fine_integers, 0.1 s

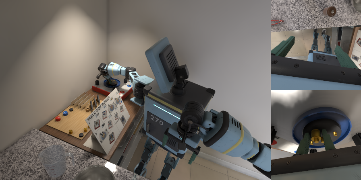R -205 -803 990, -41 6 -91, -14 -99 0, 33. L 326 166 1287, 0 0 -100, 0 -100 0, 110. Base. Camera 775 233 1825, -69 -48 -54, -62 77 10
-20461,-80313,99029,-30364,2066,6513,3333,32600,16587,128674,31395,-12,-14,11000,0,0,0

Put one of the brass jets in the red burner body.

-20481,-80311,98982,-30364,2082,6531,3381,32609,16583,128673,31394,-12,-15,11000,-7,-2,-2
